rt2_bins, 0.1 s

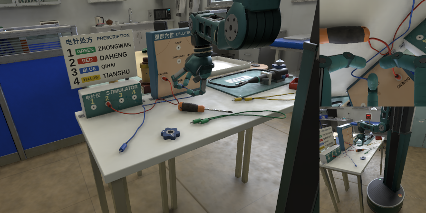R 229 -319 75, 47 -32 -82, 68 -47 57, 27, tips 0 -22 136, 19 11 136, -19 11 136. Base. Camera 231 481 348, 11 -92 -39, -99 -8 -7

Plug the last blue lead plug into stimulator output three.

0 132 137 127 128 128 141 207 128 128 128 128 128 128 128 128 128 128 128 128
